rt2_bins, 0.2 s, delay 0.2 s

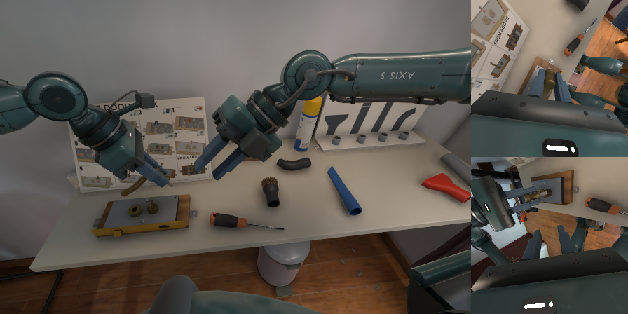R 369 -40 190, 0 71 -71, 0 -71 -71, 32. L 430 60 133, -1 -44 -90, -98 -16 9, 20. Base. Head -14 41. Camera 111 -21 440, 73 -19 -66, -25 -97 0

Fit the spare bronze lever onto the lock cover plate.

0 128 128 128 128 128 128 181 128 137 127 140 112 82 255 128 128 128 128 128
